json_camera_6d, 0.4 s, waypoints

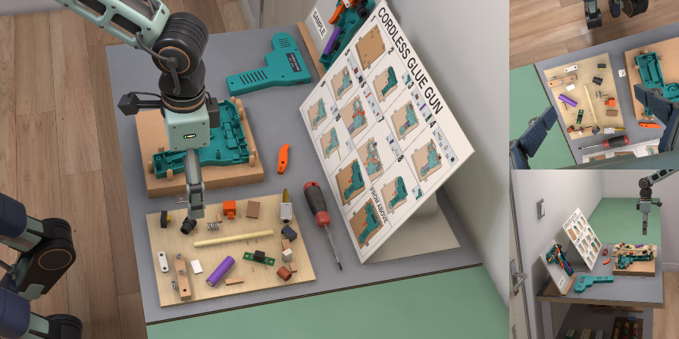R -108 20 1219, -3 67 74, -22 -72 65, 138. Base. Camera 1880, 3 -68 -73
{"arm": {"position": [-0.108, 0.020, 1.219], "rotation": [-0.975, 0.145, -0.169, -0.221, -0.725, 0.653], "gripper": 0.138}, "base": [0.000, 0.000, 0.000]}

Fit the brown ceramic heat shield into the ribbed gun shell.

{"arm": {"position": [-0.089, 0.021, 1.236], "rotation": [-0.986, 0.155, -0.063, -0.157, -0.727, 0.668], "gripper": 0.098}, "base": [0.000, 0.000, 0.000]}
